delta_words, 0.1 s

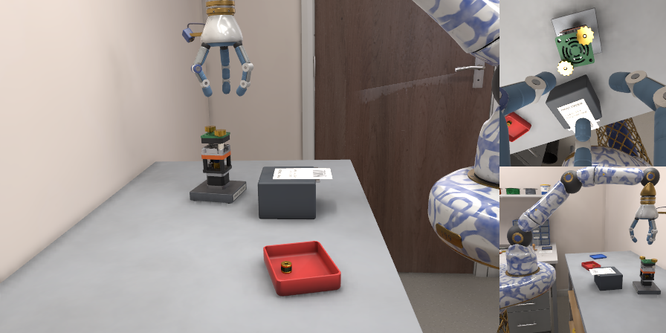R -57 81 947, 0 100 -1, 88 1 48, 59, tips 0 -38 146, 32 19 146, -33 19 147. Base. Camera 322, -1 26 97, 100 4 0

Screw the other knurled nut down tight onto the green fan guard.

R right 28 up 9 near 19 ccw 4 open 1t500500500i500500500m500500500 B500500500
